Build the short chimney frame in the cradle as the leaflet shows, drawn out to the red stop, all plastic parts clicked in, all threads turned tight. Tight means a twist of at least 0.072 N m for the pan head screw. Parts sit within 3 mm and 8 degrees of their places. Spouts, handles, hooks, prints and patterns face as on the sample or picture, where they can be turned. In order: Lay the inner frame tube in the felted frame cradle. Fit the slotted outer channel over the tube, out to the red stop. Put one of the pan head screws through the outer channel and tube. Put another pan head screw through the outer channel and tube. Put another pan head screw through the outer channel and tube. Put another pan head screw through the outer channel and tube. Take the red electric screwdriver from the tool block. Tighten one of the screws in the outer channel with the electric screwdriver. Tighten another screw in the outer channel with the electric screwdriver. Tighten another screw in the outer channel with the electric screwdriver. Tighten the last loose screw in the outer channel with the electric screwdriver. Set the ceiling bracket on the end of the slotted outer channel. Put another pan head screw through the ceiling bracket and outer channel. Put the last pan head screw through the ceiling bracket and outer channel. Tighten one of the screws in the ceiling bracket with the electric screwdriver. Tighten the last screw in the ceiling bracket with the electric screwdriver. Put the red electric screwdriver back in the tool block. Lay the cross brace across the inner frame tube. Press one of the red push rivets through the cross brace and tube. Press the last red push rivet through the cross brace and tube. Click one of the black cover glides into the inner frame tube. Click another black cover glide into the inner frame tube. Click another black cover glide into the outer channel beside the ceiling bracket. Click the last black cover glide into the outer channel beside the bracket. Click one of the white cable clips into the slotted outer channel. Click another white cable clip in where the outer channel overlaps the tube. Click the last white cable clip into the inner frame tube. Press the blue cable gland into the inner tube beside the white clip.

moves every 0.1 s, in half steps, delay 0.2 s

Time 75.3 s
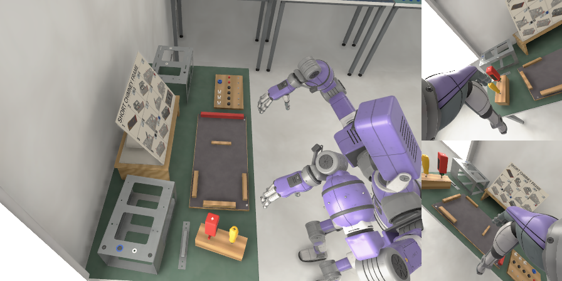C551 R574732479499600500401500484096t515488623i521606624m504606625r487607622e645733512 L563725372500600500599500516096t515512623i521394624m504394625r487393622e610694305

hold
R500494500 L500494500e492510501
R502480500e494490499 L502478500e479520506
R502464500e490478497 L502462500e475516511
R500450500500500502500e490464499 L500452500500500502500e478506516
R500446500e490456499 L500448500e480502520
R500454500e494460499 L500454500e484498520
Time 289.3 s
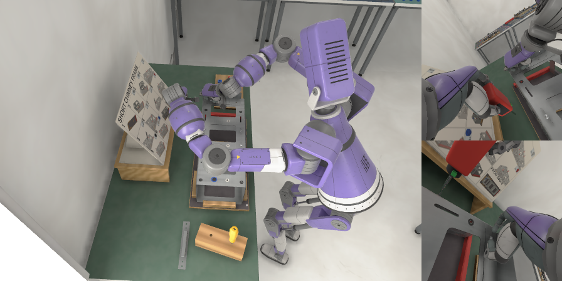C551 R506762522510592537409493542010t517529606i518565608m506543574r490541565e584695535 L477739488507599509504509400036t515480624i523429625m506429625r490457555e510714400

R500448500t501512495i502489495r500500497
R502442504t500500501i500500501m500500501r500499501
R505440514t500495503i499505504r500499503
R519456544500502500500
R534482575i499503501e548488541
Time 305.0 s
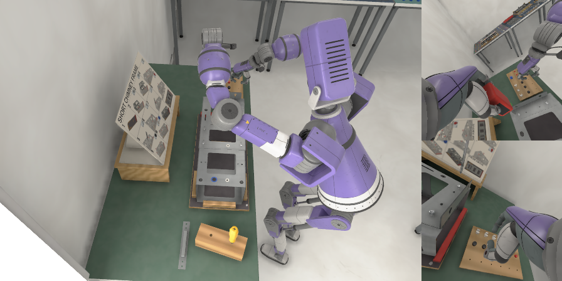C551 R542763555497600495403498526010t518529606i518565608m506543574r490540566e641707563 L507708521499600502505502400036t515480624i523429625m506429625r490457555e517691429

L500510500
hold
L502498500
hold
hold
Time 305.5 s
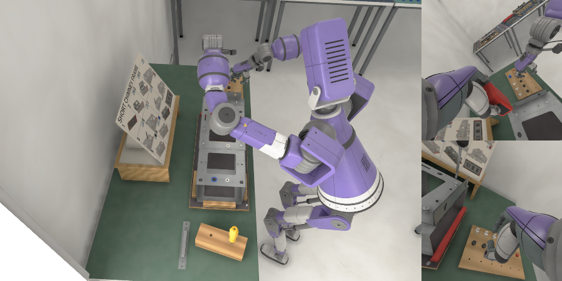C551 R542764556497600495403498526010t518529606i518565608m506543574r490540566e641707563 L507712520499600502505502400036t515480624i523429625m506429625r490457555e516693428

hold
hold
L498504502498500500500
L496510504
L498512504
L498510502
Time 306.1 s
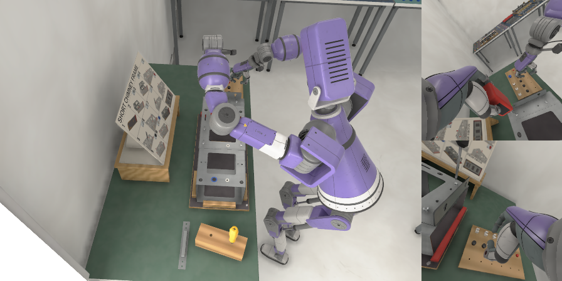C551 R542764556497600495403498526010t518529606i518565608m506543574r490540566e641707563 L507713521499600501505501400036t515480624i523429625m506429625r490457555e516694428

L500506500
hold
hold
L500498500
hold
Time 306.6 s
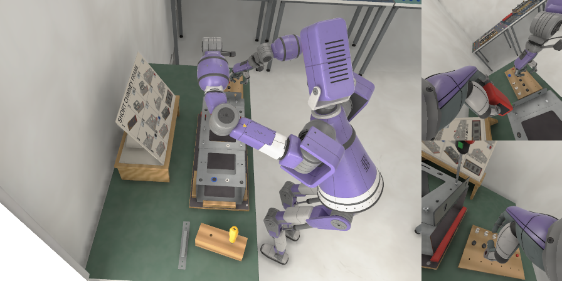C551 R542764556497600495403498526010t518529606i518565608m506543574r490540566e641707563 L507715521499600501505501400036t515480624i523429625m506429625r490457555e516695428

L500504500
L500510500
L500512500
L500516500
L498518500
L498518500498500498500
L496520500
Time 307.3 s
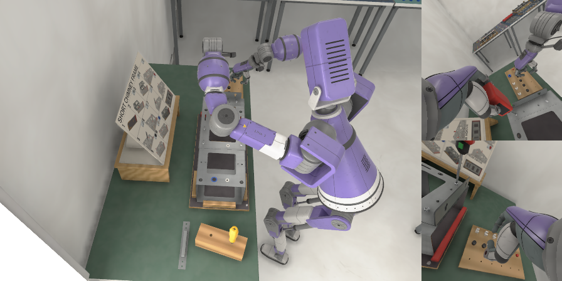C551 R542764556497600495403498526010t518529606i518565608m506543574r490540566e641707563 L507715521499600502505502400035t515480624i523429625m506429625r490457555e515695428

hold
hold
L498520500498502500500
hold
hold
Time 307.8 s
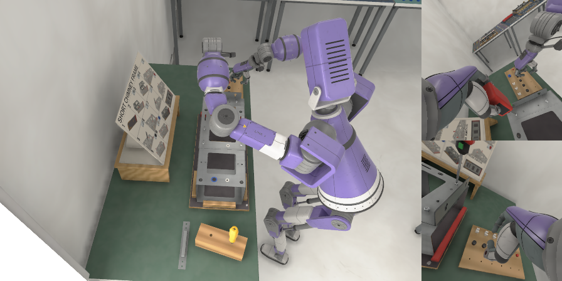C551 R542764556497600495403498526010t518529606i518565608m506543574r490540566e641707563 L507716521499600502504502400035t515480624i523429625m506429625r490457555e515695428

hold
L498520500
hold
L496520500
hold
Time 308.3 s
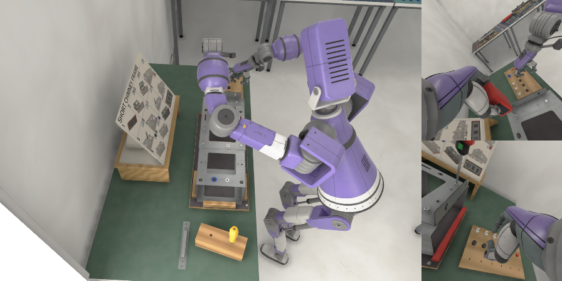C551 R542764556497600495403498526010t518529606i518565608m506543574r490540566e641707563 L507716521499600502504502400035t515480624i523429625m506429625r490457555e515695428

L496522502t503458483i498520494
hold
L498520500
hold
hold
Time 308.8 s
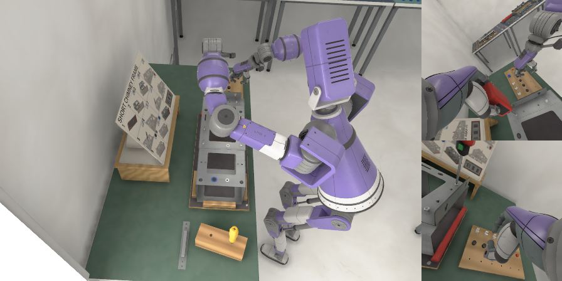C551 R542764556497600495403498526010t518529606i518565608m506543574r490540566e641707563 L507716521499600502504502400035t514479624i523429625m506429625r490457555e515696428

L496522500
hold
hold
L498520500498502498500
hold
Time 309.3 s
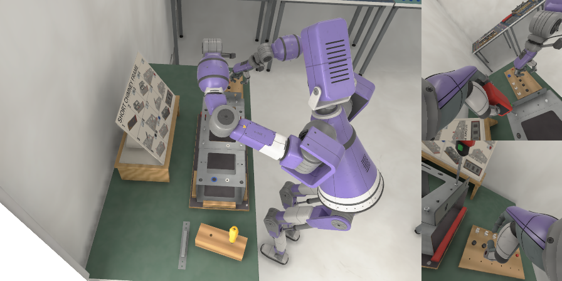C551 R542764556497600495403498526010t518529606i518565608m506543574r490540566e641707563 L507716521499600502504502400035t514479624i523429625m506429625r490457555e515696428

hold
L496522500
hold
hold
L498500502500500500500
